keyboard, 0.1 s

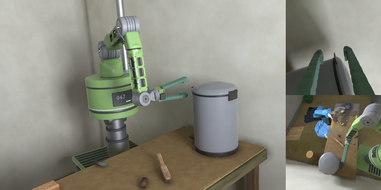R 211 382 1724, 79 0 61, 12 -98 -15, 71. Camera 739, -2 23 97, 100 8 0

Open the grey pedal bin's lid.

> d9 f1 w1
